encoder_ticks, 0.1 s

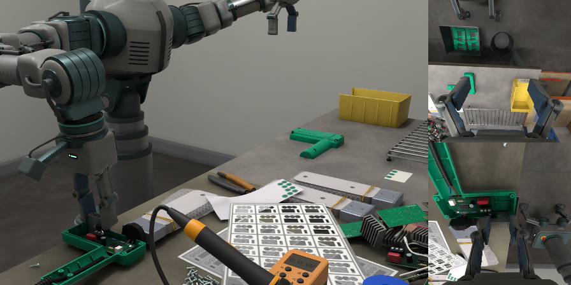R joints 104 71 -88 69 95 -92 -95, 529 -563 38, -1 11 -99, -100 -6 0, 32. L joints 129 53 -82 116 -63 107 -112, 415 220 241, 1 0 -100, 0 100 0, 96. Torso joints 175. Base. Camera 1074 -1011 375, -56 77 -31, 81 59 0
3228,2853,1044,2836,3134,998,968,32,3520,2651,1112,3370,1330,3271,778,96,175,0,0,2048

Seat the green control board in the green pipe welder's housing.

3228,2852,1044,2834,3134,998,967,50,3520,2651,1112,3370,1330,3271,778,96,175,0,0,2048
